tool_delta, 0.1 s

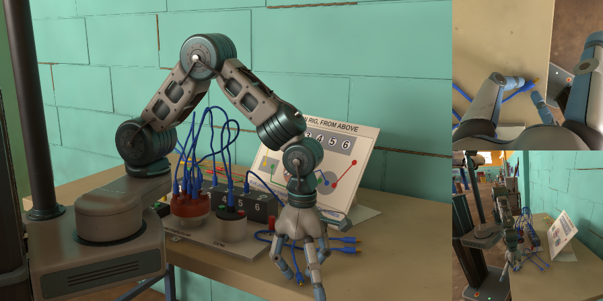R 150 515 856, 0 100 0, -99 0 -16, 25, tips 0 -22 158, 124 0 138, 0 22 158, -124 0 138. Base. Camera 529, -1 27 96, 100 2 0

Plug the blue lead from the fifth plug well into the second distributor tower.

R500500508501500500500t500500500i500500500m500500500r501500500
